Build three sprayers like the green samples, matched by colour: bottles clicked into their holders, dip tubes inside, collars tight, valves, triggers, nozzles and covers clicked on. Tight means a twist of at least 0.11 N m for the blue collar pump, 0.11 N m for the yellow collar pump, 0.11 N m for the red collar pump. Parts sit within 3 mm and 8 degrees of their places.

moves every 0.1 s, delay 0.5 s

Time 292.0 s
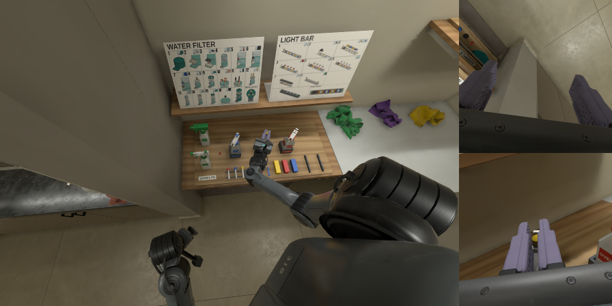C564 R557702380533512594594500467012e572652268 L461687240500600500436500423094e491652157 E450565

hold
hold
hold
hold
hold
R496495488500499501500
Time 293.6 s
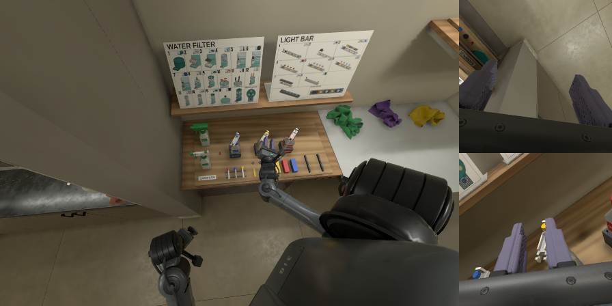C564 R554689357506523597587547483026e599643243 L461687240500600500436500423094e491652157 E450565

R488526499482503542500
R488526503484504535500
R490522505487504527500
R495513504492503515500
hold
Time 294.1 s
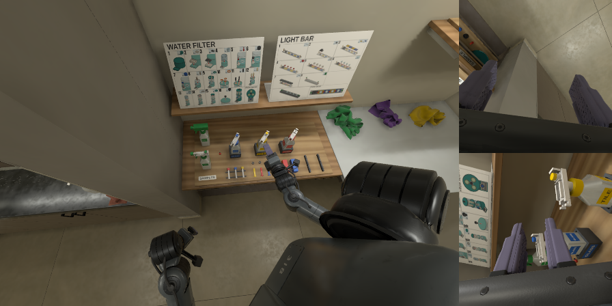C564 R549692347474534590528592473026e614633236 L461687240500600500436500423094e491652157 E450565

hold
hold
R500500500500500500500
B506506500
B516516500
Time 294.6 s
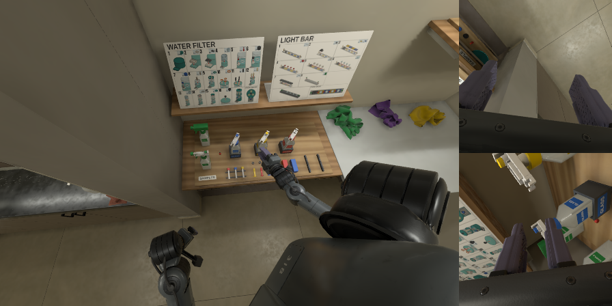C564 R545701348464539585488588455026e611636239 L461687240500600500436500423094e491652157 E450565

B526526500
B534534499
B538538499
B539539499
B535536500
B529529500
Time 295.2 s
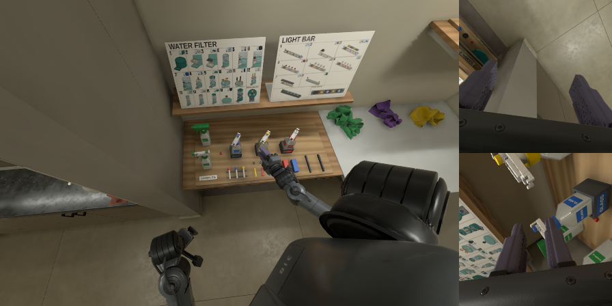C565 R538702346464539585488588455026e602637236 L454689238500600500436500423094e481653154 E450565

B519519500
B508508500
hold
hold
hold
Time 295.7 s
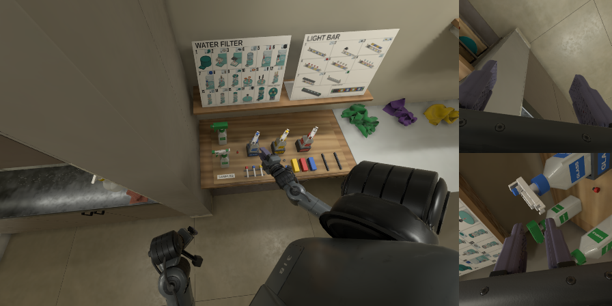C565 R539698346464539585488588455026e604633236 L456684238500600500436500423094e484649154 E450565

hold
hold
R494515506492505513500
R487532513484511527500
R483543518480516535500
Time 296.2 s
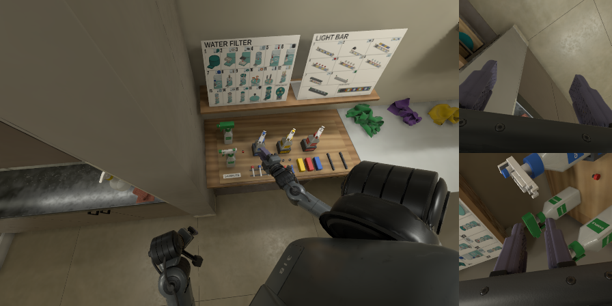C565 R541700352465539585487588455026e606635242 L456687245500600500436500423094e485651161 E450565

R483548520478520537500
R482550520478524537500
R481549520479528536500
R481547516481530532500
R482544513485531526500
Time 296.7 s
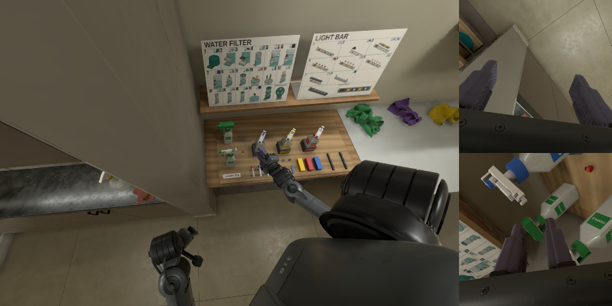C565 R537709356463542583460573445026e596641246 L455686245500600500436500423094e485651161 E450565

R484537507491526514500
R486527502495519503500
R494515499498511498500
hold
hold
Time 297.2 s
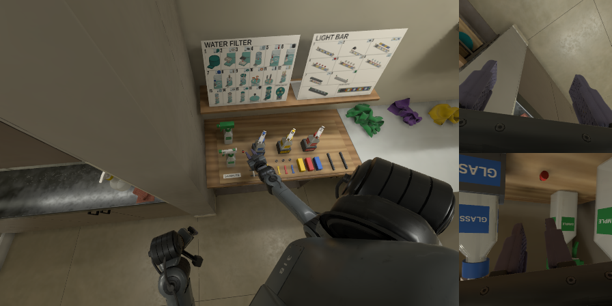C565 R527736367474551582407508465026e564651258 L456686245500600500436500423094e485651161 E450565

hold
hold
hold
R500504503493500499500
R500507505486501499500
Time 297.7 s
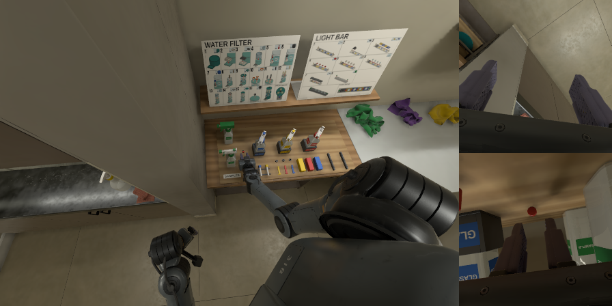C565 R522746367491554583401500489026e551651264 L456687245500600500436500423094e485651161 E450565

R500507507484501498500
R500508505483501498500
R500507504483501498500
R499507504483500498500
R499507504483500499500
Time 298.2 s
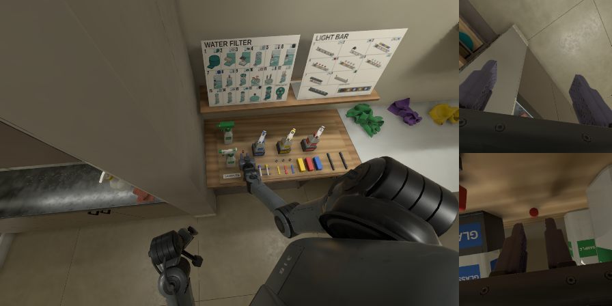C565 R522747368491560579401500489026e551651265 L456687244500600500436500423094e485651161 E450565

R500506504484500499500
R500505503484500498500
R500505502483500498500
R500504503483500498500
R500503502483500499500
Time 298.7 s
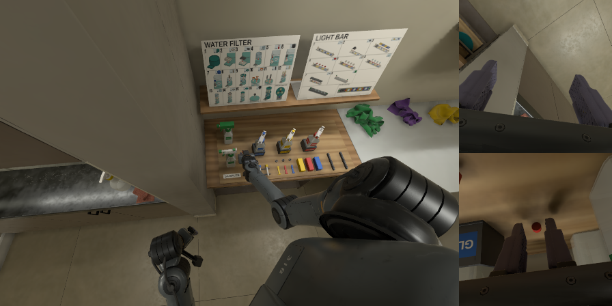C565 R522751371495582557400500490026e548650274 L456686245500600500436500423094e485651161 E450565

R499503502484500499500
R500503502486500498500
R500501501491500499500
hold
hold
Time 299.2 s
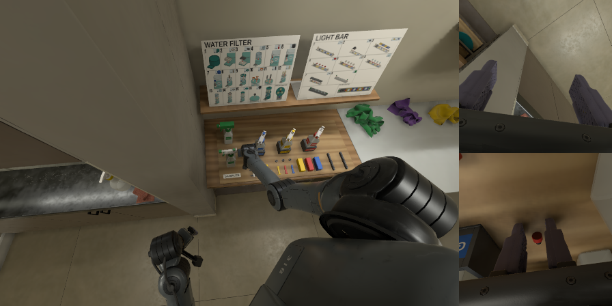C565 R522754372497596529400500490026e545647289 L456686245500600500436500423094e485651161 E450565

R500500500500500500474
hold
hold
hold
hold
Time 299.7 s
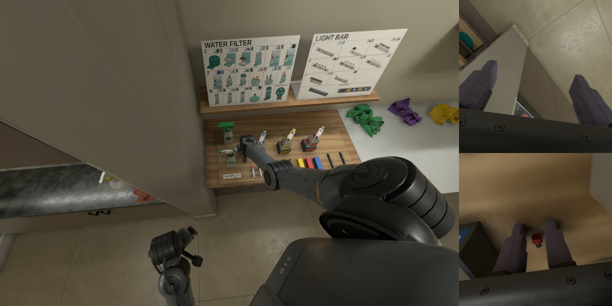C565 R522755373499599512400500490026e543642300 L456687244500600500436500423094e485651161 E450565

hold
hold
hold
R500489500
R500478500501499500500
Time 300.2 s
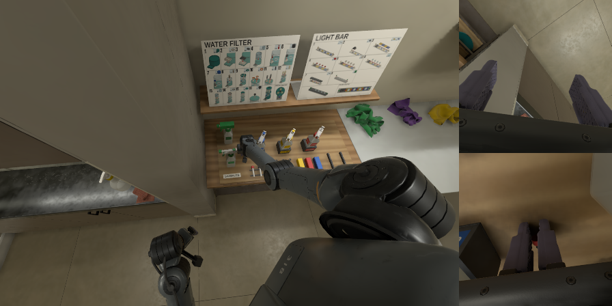C565 R522754373499599512400500490012e543642300 L456686245500600500436500423094e485651161 E450565

R501472499506495501500
R502467499512491502500
R503464498516487502500
R505460500519485501500
R508454502523484499500e525506452
R511449503525482497500e530503454
R514445503527481494500
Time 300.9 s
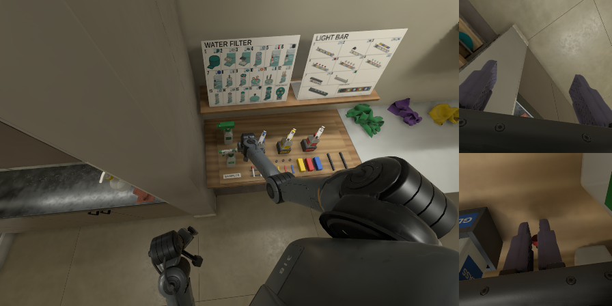C565 R522742373496598521401500483012e547648284 L456686245500600500436500423094e485651161 E450565

R519441505529481491500
R523441507530482487500
R527442509529483484500e546490480
R532444510527485481500e543488486
R535447511526487478500e542487492
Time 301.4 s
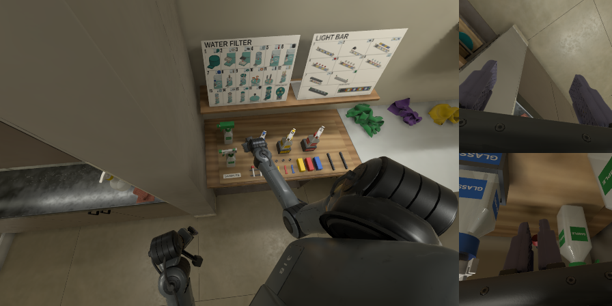C565 R527716374487582557412517456012e563651259 L455687245500600500436500423094e485651161 E450565

R539450513525489474500e540486497
R544454514523491471500e537485500
R548459515520493469500
R550464516517496466500
R553471516514499463500
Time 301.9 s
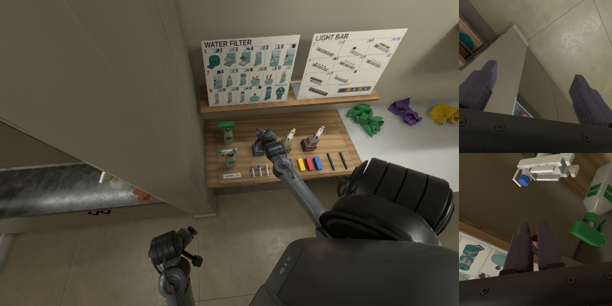C565 R543686378486548586440565454012e587646250 L456686245500600500436500423094e485651161 E450565

R556477516511501460500
R558485516507503458500
R558493516504506457500
R559502515500509460500
R559511512496512466500
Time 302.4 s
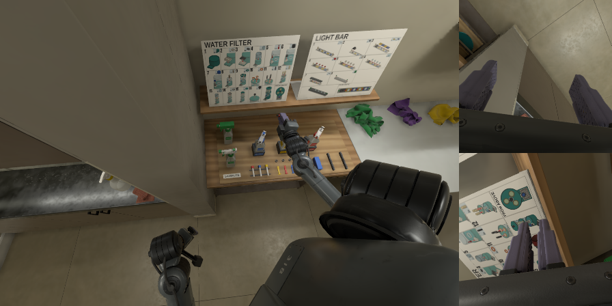C565 R569665386496521598498598478012e606637252 L455687245500600500436500423094e485651161 E450565

R558520508494516474500
R556529505493519480500
R550538501492520482500
R545544496490521482500
R538549491486521484500
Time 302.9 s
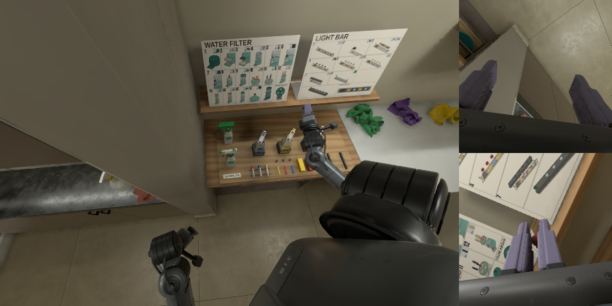C565 R601662395521512597564574478012e615632261 L456687245500600500436500423094e485651161 E450565

R530549488485519488500
R520541489487515492500
R512530491490511495500
R505516496494506498500
R501506499
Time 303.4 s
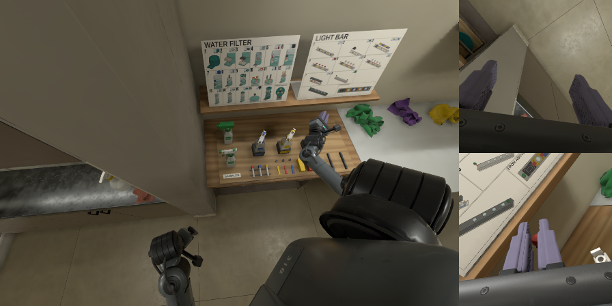C565 R628683394558513580571541442012e603640274 L455687245500600500436500423094e485651161 E450565

hold
hold
R500505499
R500509499
R500510499
